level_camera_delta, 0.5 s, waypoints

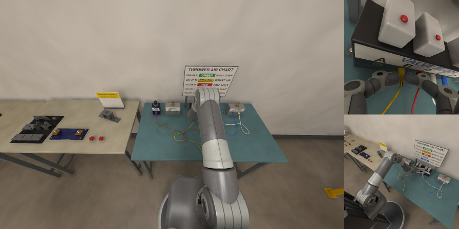R 265 861 775, 36 65 67, 88 -47 -1, 5, tips 0 -15 158, 30 128 154, 0 13 162, -30 126 156. Base. Head 6 49. Camera 916, 0 75 66, 100 0 0

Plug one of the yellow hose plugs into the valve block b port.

R501500499500500500506t500496500i500501500m500504500r500500499 B500500500 E499500
